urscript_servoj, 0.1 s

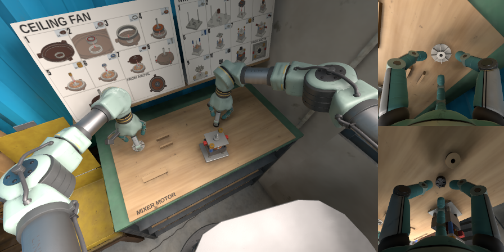R joints 85 8 -113 51 -102 81 -11, 624 -90 68, 0 0 -100, -87 -49 0, 40, tips 0 -28 147, 24 14 146, -25 14 147. L joints 72 35 -83 67 107 -97 -43, 597 278 65, 0 -1 -100, 26 96 0, 65, tips 0 41 147, 35 -20 146, -35 -20 146. Torso joints 391. Base. Camera 186 145 683, 56 -13 -82, -24 -97 -1
servoj([1.4861, 0.1471, -1.9689, 0.8900, -1.7727, 1.4151, -0.1941]) # right
rq_move(183) # right
set_thumb([0.000, -0.028, 0.147]) # right
set_index([0.024, 0.014, 0.146]) # right
set_middle([-0.025, 0.014, 0.147]) # right
servoj([1.2654, 0.6092, -1.4563, 1.1765, 1.8734, -1.6872, -0.7575]) # left
rq_move(139) # left
set_thumb([0.000, 0.041, 0.147]) # left
set_index([0.035, -0.020, 0.146]) # left
set_middle([-0.035, -0.020, 0.146]) # left
set_torso([0.391])
set_base([0.000, 0.000, 0.0000])

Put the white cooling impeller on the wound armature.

servoj([1.2670, 0.6043, -1.4592, 1.1691, 1.8737, -1.6944, -0.7596]) # left
set_index([0.034, -0.020, 0.146]) # left
